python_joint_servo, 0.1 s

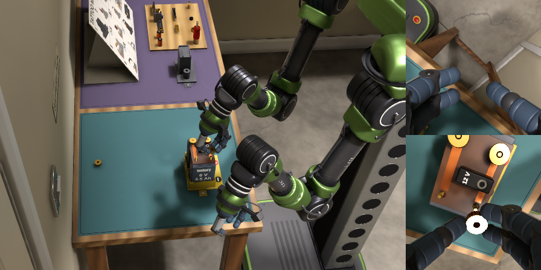R joints -42 19 123 -10 -102 -171, 441 80 159, 0 0 -100, -89 -46 0, 12, tips 0 -14 145, 12 15 146, -12 15 146. L joints 15 11 139 -17 -111 -167, 440 350 172, 0 0 -100, 77 64 0, 25, tips 0 21 145, 12 -21 147, -12 -20 147. Torso joints 589. Base. Camera 677 1080 1365, -14 -65 -75, -99 14 6
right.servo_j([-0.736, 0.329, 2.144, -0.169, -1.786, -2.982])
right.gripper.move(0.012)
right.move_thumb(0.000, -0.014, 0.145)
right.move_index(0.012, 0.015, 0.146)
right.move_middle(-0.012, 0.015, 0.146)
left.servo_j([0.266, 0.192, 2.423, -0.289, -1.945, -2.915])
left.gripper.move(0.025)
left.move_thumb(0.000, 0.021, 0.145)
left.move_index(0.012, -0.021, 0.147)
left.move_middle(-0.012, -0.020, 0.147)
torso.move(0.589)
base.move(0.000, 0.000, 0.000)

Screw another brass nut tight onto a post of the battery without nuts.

right.gripper.move(0.000)
right.move_thumb(0.000, -0.007, 0.142)
right.move_index(0.012, 0.010, 0.144)
right.move_middle(-0.012, 0.007, 0.142)
left.move_thumb(0.000, 0.021, 0.146)
left.move_index(0.012, -0.020, 0.147)
